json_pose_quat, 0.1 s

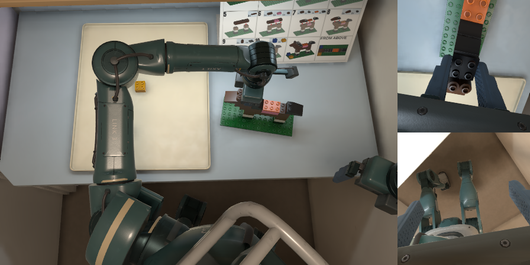R 316 -170 376, 0 0 -100, 0 -100 0, 110. L 483 120 157, 1 -1 -100, -95 -30 -1, 31. Base. Camera 112 84 1028, 24 12 -96, 45 -89 0
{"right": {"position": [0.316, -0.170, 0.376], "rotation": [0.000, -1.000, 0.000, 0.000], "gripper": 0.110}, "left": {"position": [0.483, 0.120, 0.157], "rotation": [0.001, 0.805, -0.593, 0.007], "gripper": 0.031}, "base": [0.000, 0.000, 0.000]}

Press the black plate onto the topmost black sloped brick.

{"left": {"position": [0.483, 0.121, 0.150], "rotation": [0.001, 0.805, -0.593, 0.006], "gripper": 0.019}}
